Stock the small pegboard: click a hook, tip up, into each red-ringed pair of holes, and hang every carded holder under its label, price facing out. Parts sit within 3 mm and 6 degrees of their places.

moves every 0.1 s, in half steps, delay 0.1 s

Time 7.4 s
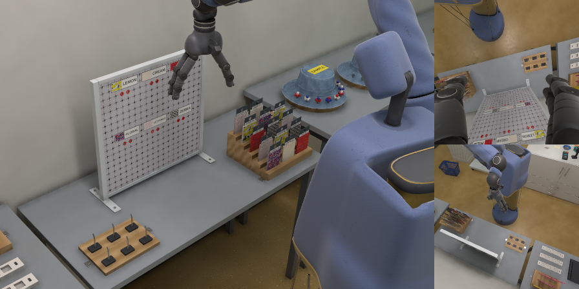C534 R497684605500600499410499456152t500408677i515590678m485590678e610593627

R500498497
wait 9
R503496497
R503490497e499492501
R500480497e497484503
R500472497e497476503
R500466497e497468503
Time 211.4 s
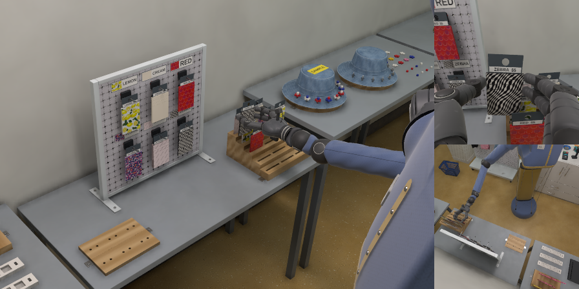C534 R543767706433506574574512566073t500448677i515543678m485543678e684734574

R416508436503498500500e452538487
R411524448506498499500e435544489
R409534461508498499500e421544491
R408542465507498498500e413542490
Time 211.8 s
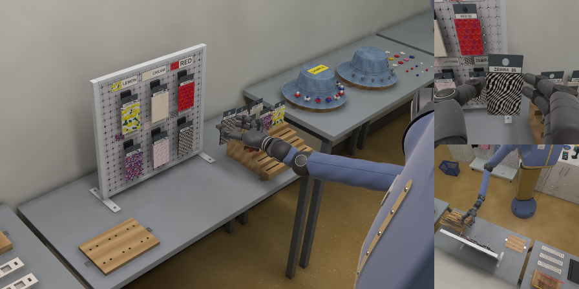C534 R523771693433504574574510567073t500448677i515543678m485543678e674743571

R414542473507498498500e412538492
R422540476507500498500e415532491
R434534481507500498500e425526494
R448524485506500499500e440518496
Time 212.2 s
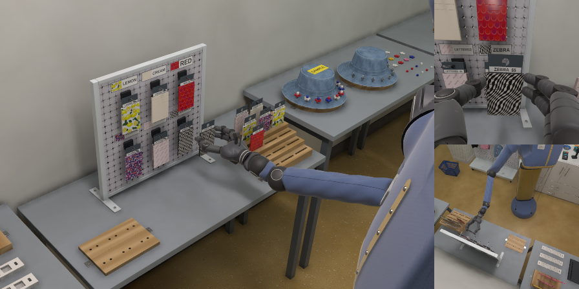C534 R503782687432500574574504567073t500448677i515543678m485543678e652753568

R466516488503498500500e458512498
R481506492
R492498497501500498500
R500498497
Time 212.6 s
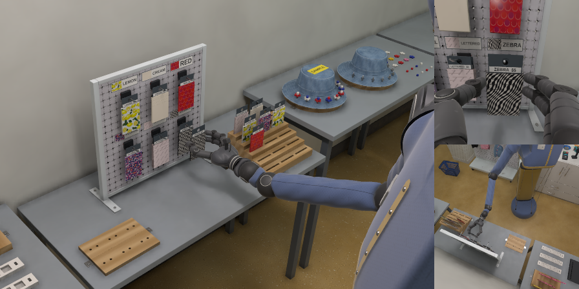C534 R497785686432500573573502568073t500448677i515543678m485543678e646755567

hold
hold
hold
hold
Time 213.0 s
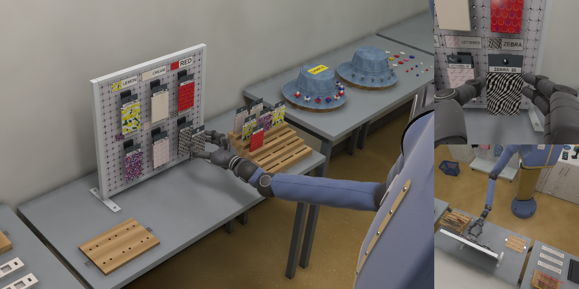C534 R497785686432500573573502568073t500448677i515543678m485543678e646755567

hold
R504496498
hold
hold
hold
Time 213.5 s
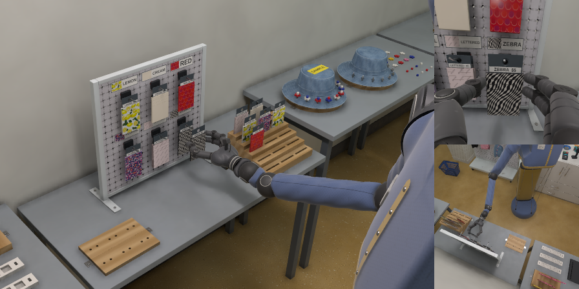C534 R498785686432500573573502568073t500448677i515543678m485543678e647755567

R495494503
R486494512
R479496519
R476498524498500499500
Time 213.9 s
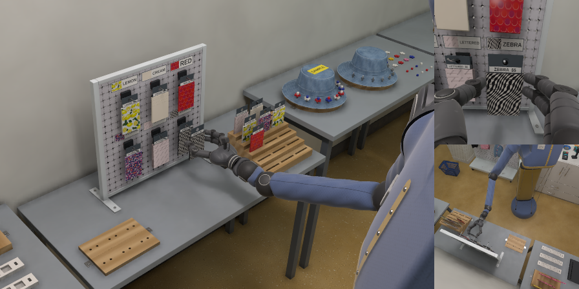C534 R496785688432500573573502568073t500448677i515543678m485543678e643755568

R476500524
R478502521
R479504519e462492516
R479504519
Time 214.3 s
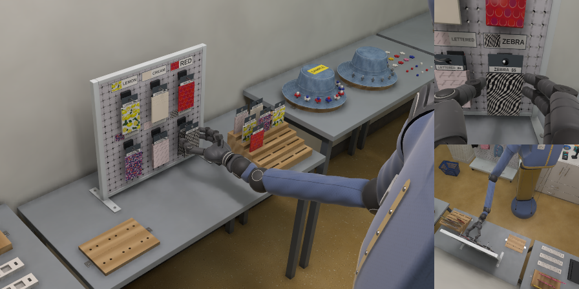C534 R490787694432500573573502568073t500448677i515543678m485543678e635754571

R486502514
R489498507
R496496502
Rt500503499i500498500m500498500
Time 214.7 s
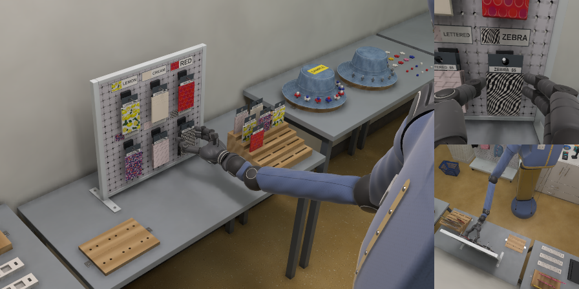C534 R487788697432501573573502568073t500448677i515543678m485543678e631753572

Rt500501500i500499500m500499500
Rt500499500i500501500m500501500
Rt500498500i500502500m500502500
Rt500497500i500504500m500504500
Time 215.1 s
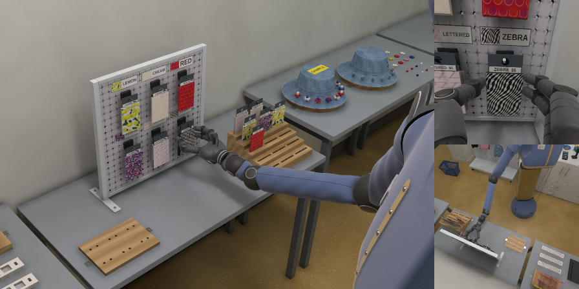C534 R487788697432501573573502568074t500447677i515544678m485544678e631753572

Rt500496500i500505500m500505500
Rt500495500i500510500m500509500
Rt500498500m500508500
Rt500501500
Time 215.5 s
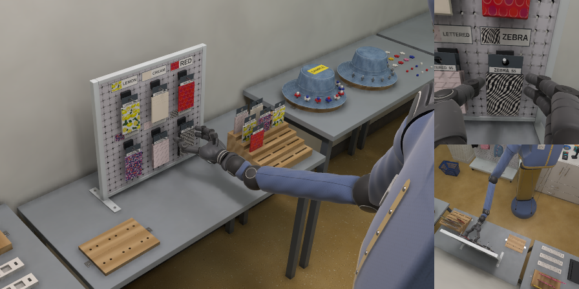C534 R487788697432501573573502568086t500443677i515550678m485551678e631753572

hold
Rt500501500
hold
hold
R510496487
